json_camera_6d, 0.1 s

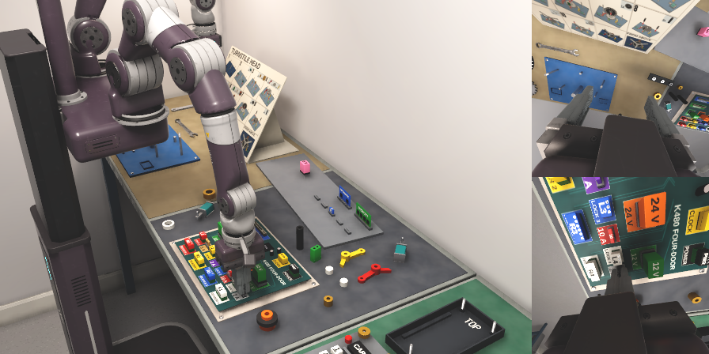R -52 239 1254, 3 87 49, 89 -24 38, 4. L -176 -318 1750, 3 88 48, 51 40 -76, 94. Base. Camera 846, -3 -88 -48
{"right": {"position": [-0.052, 0.239, 1.254], "rotation": [-0.446, -0.423, 0.789, 0.895, -0.241, 0.376], "gripper": 0.004}, "left": {"position": [-0.176, -0.318, 1.750], "rotation": [0.862, -0.265, 0.432, 0.506, 0.403, -0.763], "gripper": 0.094}, "base": [0.000, 0.000, 0.000]}

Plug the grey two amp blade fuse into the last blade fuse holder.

{"right": {"position": [-0.052, 0.238, 1.254], "rotation": [-0.446, -0.424, 0.788, 0.895, -0.241, 0.376], "gripper": 0.015}, "left": {"position": [-0.177, -0.318, 1.751], "rotation": [0.862, -0.265, 0.433, 0.506, 0.401, -0.763], "gripper": 0.094}, "base": [0.000, 0.000, 0.000]}
